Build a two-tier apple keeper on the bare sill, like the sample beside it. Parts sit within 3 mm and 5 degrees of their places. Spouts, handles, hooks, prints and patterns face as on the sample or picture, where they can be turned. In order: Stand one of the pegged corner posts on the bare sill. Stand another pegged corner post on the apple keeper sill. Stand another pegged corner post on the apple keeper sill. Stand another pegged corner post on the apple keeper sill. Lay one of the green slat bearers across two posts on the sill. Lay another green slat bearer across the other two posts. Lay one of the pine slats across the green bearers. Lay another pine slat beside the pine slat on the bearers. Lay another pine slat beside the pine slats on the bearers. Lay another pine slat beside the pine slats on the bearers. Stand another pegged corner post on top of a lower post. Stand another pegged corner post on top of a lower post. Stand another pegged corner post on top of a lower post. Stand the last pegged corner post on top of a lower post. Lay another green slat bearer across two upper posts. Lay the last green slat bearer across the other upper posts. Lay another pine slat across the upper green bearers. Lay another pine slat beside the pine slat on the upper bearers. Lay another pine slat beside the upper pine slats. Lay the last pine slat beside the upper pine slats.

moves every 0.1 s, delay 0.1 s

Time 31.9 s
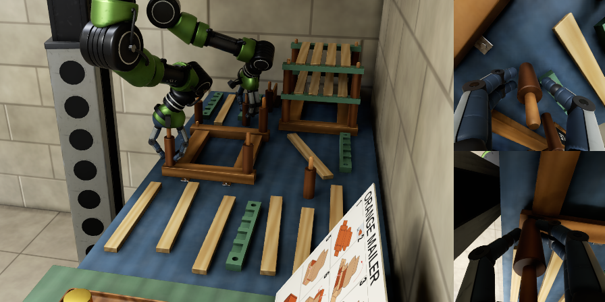C526 R461661577497600498600503502019t500481644i512517646m488519646e442566512 L521663670495600507449491586038t500528646i512473647m488473647e455570647

R499519498t500520491i500484494m500484494
R499517498 L500504500
R499514498
R499509498
R499505498
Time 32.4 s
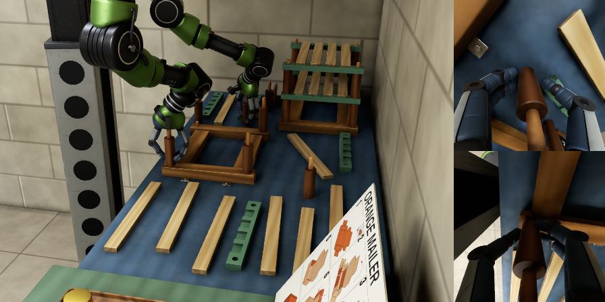C526 R461661577497600498600503502019t500481644i512517645m488519645e442566513 L520667670496600507449492586039t500529645i512473647m488472647e457570647

R499502498
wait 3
R499502499
hold
hold
Rt500510497i500492498m500492498 L499500499t500495500i500506500m500505500
Rt500500499i500499500m500499500 L499501499
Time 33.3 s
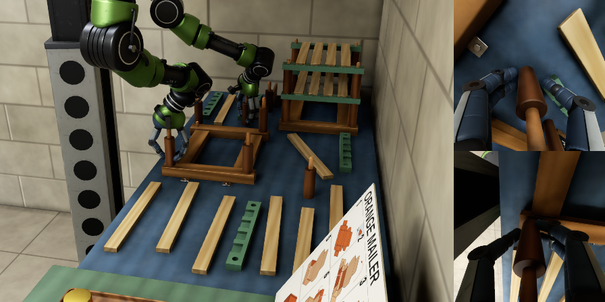C526 R461661577497600498600503502020t500481644i512517646m488519646e442566512 L521667670496600507449492586037t500528645i512474647m488473647e457570647

Rt500499500i500501500m500501500 Lt500495500i500506500m500505500
R499501499t500498500i500503500m500503500 L499501500t500495500i500506500m500505500
R499496499t500497500i500504500m500504500 Lt500495500i500506500m500505500
R499488499t500492500i500510500m500508500 Lt500495500i500506500m500505500
R499476499t500491501i500510500m500508500 Lt500501500i500501500m500506500
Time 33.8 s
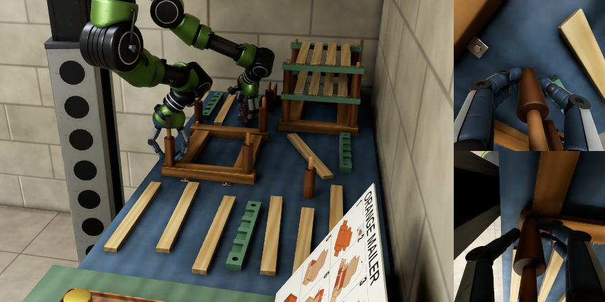C526 R461660577497600498600503502030t500476644i512522646m488524646e441566512 L521667670496600507449492586024t500521646i512481647m488480647e457570647

R499465499t500494501 L499499500t500495498i500505498m500504498
R500458497t500497501 L499497500t500486494i500511495m500509496
R501458492500499500500i500501500 L499493500t500478491i500515494m500513494
R505465480500498499500 L499487500t500483494i500512496m500511496
R510476468501497497500 L498482499t500485495i500512496
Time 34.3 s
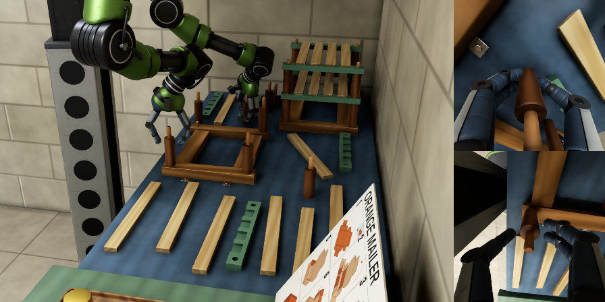C526 R462645574497600498600503503043t500469645i512530646m488530646e437563507 L520666670496600507449492586020t500519644i512482647m488481646e456570647

R515488457501496496500 L495478498499501499500m500512496
R519499451501496496500 L491476496i500514495
R522507451500497496500 L483476493498503498500
R524513453499498496500 L476477489497504498500
R526516455499498497500 L467480485496506498500t500483493i500515494m500514495
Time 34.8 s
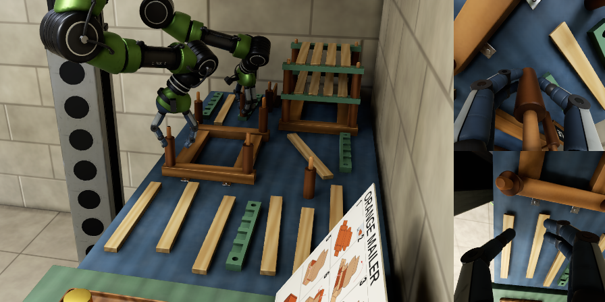C526 R469643558501600500600499507043t500469645i512530646m488530646e422560508 L517657668497600506451493587021t500520645i512482647m488481646e449570647

R528519456 L461482482496507498500t500480492i500517493m500516494
R533521456499499498500 L455484479497508499500i500518493m500517494
R537522453 L451485478498509499500
R542523448498500499500 L450487476498509499500
R547523443 L450489476499509500500
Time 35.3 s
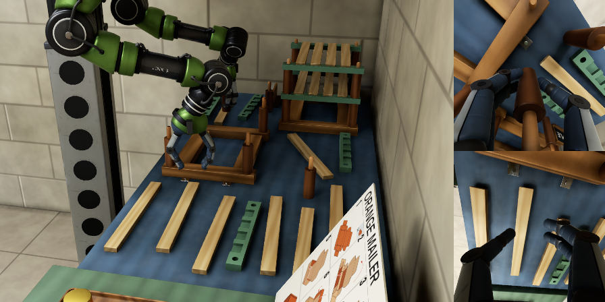C526 R483652538504600500600496508043t500469645i512530646m488530646e419563534 L498650660500600502461498592020t500519644i512482647m488481646e424567649

R550521438497501499500 L454492478500508500500
R550517434497503499500 L458495480501507501500
R548509433498508500500 L465499484501506501500
R545502434500513501500 L472503487501505501500
R540497440501518502500 L479509490
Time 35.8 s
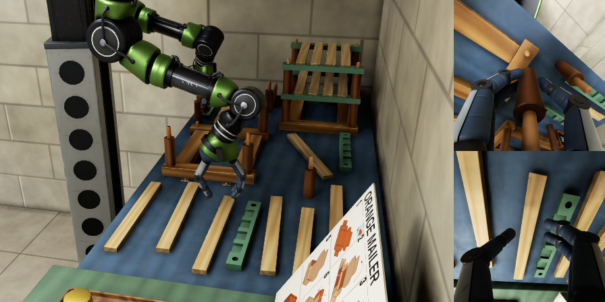C526 R502657512504600498600496501043t500469645i512530646m488530646e443569542 L482648652500600503471497596020t500519644i512482647m488481646e412561661

R533495449501520503500 L485513492500503500500
R524500462501518503500 L490514495
R515506474501514502500 L494513497
R508509486 L496510499
R503508493500504501500 L498507500500500501500
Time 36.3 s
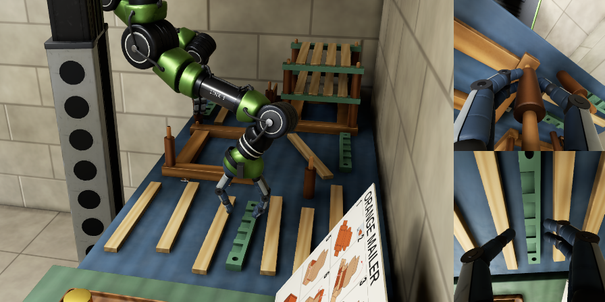C526 R512658497500600500598500478043t500469645i512530646m488530646e460570534 L478653650500600503473497596020t500519644i512482647m488481646e413561665

R501505498 L499504500
hold
hold
hold
hold
R500506501 L499501500
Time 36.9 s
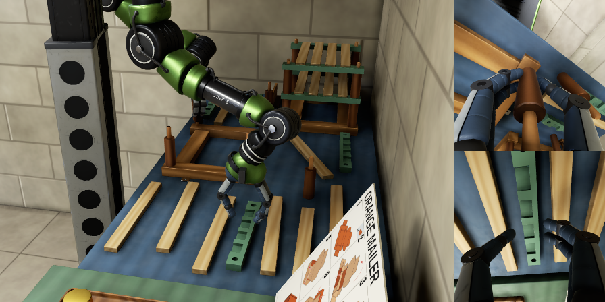C526 R512660496500600500597500477043t500469645i512530646m488530646e462570533 L478654650499600503473496596020t500519644i512482647m488481646e413561665

R500513501500500499500 L499504500
R500522501 L499506500
R500527501 L500508500
R500525501 L500511500
R500520501 L500514500
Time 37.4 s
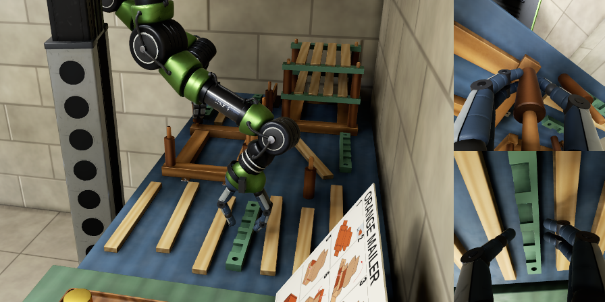C526 R513668497500600500597500477043t500469645i512530646m488530646e465570531 L478657650499600503473497596020t500519644i512482647m488481646e414562664

R500512500 L499517500
L499520500
L499521500
L499520500
L499519501t500479491
